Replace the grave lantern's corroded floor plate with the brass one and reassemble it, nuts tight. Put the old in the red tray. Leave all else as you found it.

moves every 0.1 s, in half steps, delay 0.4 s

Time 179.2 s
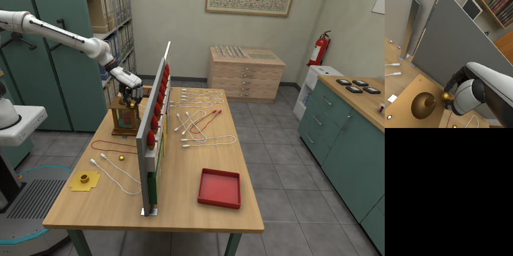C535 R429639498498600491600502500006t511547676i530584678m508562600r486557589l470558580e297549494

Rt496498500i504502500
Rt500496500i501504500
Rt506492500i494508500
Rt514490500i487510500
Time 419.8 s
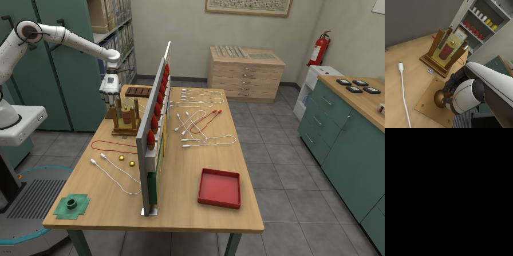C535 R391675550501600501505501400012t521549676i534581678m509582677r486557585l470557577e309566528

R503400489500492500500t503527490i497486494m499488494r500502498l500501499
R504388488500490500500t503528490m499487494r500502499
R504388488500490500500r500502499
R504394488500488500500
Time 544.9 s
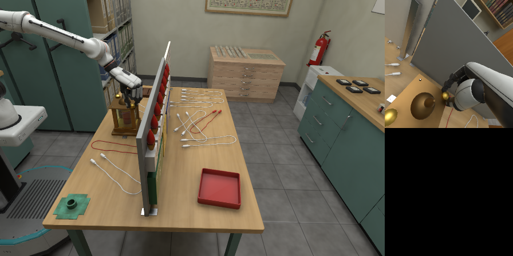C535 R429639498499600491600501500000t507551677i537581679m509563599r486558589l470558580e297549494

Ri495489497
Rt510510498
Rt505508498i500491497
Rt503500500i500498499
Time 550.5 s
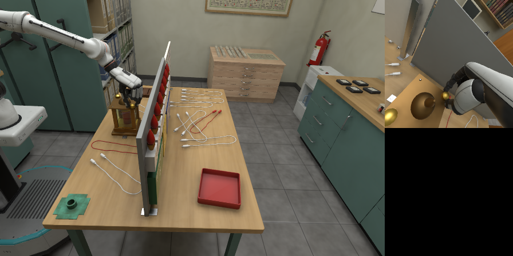C535 R429639498498600491600502500006t512547676i529586679m509563598r486558588l469558579e297549494

Rt501494500i500504500
Rt497497500i504502500l501500501
Rt489501500i510499500
Rt483506500i515495500
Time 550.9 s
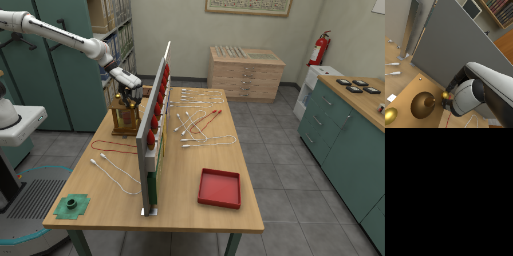C535 R429640498498600491600502500010t520544676i522588678m509563598r486558588l469558579e297549494

Rt484509500i514492500
Rt492509500i508492499
Rt502510500i500490499
Rt508511499i494489497
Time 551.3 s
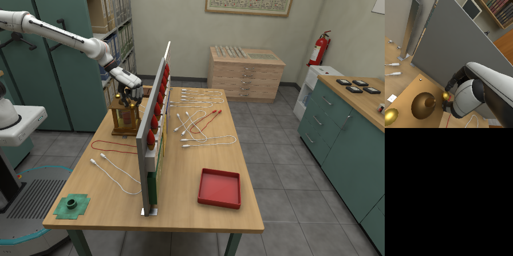C535 R429639498498600491600502500014t513540676i530590679m509563599r486558588l470558580e297549494

Rt509510499i493487497
Rt509505500i494491497
Rt510504500
Rt510504499i494492496
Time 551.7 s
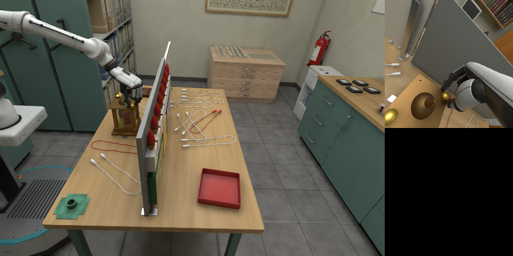C535 R429639498499600491600501500000t504552677i540582679m509563599r486558588l470558580e297549494

Rt512504498i493492496
Rt513505498i493492496
Rt514506497i493491496
Rt513508497i494490496
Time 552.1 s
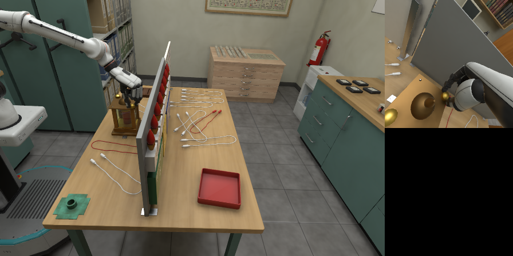C535 R429639498499600491600501500000t506551677i536582679m509563599r486558588l470558580e297549494

Rt511509497i494489496
hold
Rt503497500i498502499
Rt501494500i500505500
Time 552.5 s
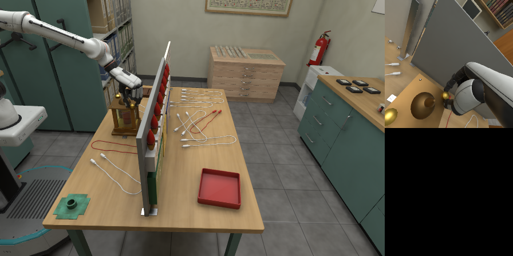C535 R429639498498600491600502500007t515546676i528586679m509563599r486558588l470558580e297549494

Rt499495500i502504500
Rt493498500i508501500
Rt486504500i514496500
Rt483508500i515492500
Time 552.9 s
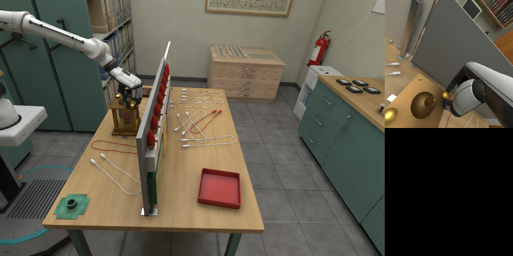C535 R429640498498600491600502500011t520543676i522588678m509563599r486558588l470558580e297549494

Rt488510500i510491500
Rt497510500i502491499
Rt506511500i496490498
Rt509511499i493488497
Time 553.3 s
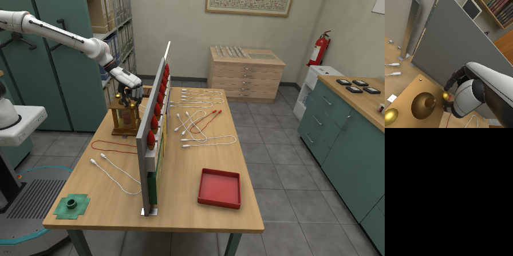C535 R429639498498600491600502500013t510541676i534588678m509563599r486558588l470558580e297549494

Rt510506499i495490497
Rt509505499i495491497
Rt511504499i495492496
Rt511504499i493492496
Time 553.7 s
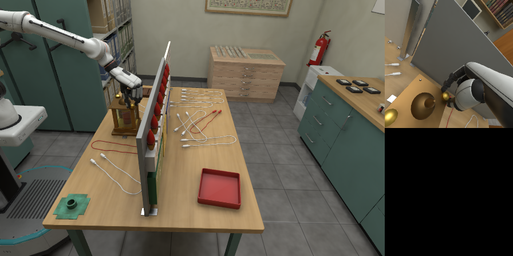C535 R429639498499600491600501500000t504552677i539581679m509563599r486558588l470558580e297549494

Rt512505498i493492496
Rt513506498i493492497
Rt513507497i493491496
Rt512509497i494490496
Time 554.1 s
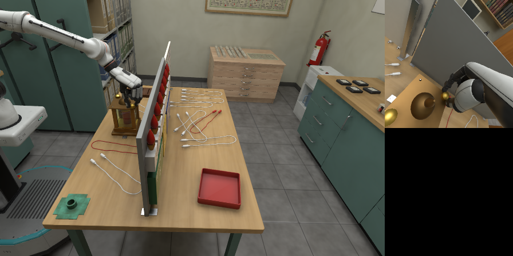C535 R429639498499600491600501500001t507550676i535582679m509563599r486558588l470558580e297549494

Rt510510497
Rt504498500i497501499
Rt502495500i499504500
Rt501494500i500504500
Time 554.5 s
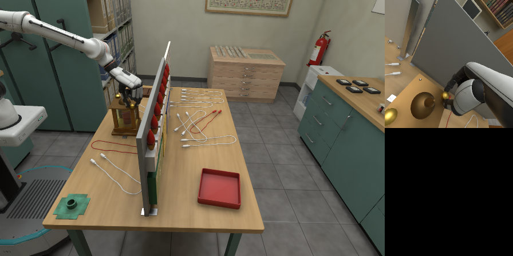C535 R429639498498600491600502500008t516546676i526586679m509563599r486558588l470558580e297549494

Rt496497500i505502500
Rt488501500i511498500
Rt484507500i516494500
Rt485509500i514492500
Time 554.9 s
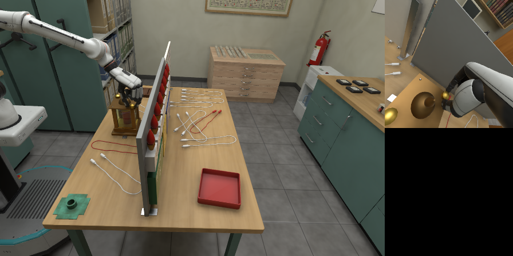C535 R429639498498600491600502500013t520542676i522589678m509563599r486558588l470558580e297549494

Rt494510500i506491499
Rt503510500i498490499
Rt509511499i494488497
Rt510506500i494490497
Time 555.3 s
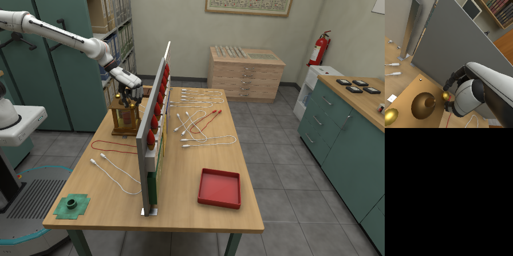C535 R429639498498600491600502500010t506543676i537587678m509563599r486558588l470558580e297549494

Ri494491497
Rt509505499
Rt510505499i494492497
Rt512505498i493492496
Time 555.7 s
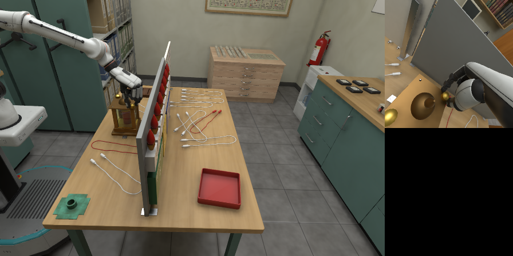C535 R429639498499600491600501500000t505552676i539581679m509563599r486558588l470558580e297549494

Rt513505498i492492496
Rt513506497i492491496
Rt513508497i494490496
Ri496489496
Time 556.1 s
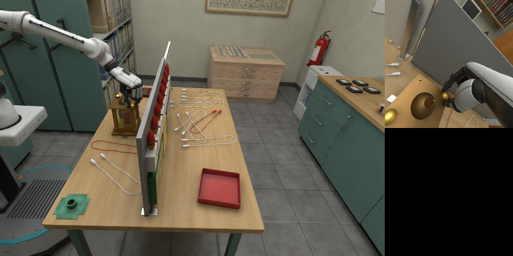C535 R429639498499600491600501500002t508550677i535583679m509563599r486558588l470558580e297549494

Rt505498500i497500499
Rt503496500i498503499
Rt502494500i499504500
Rt498496500i503503500
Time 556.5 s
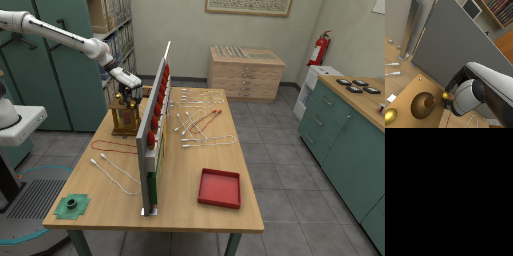C535 R429640498498600491600502500008t517545676i524586679m509563599r486558588l470558580e297549494

Rt491500500i509500500
Rt485505500i515496500
Rt484509500i515492500
Rt490509500i509491500
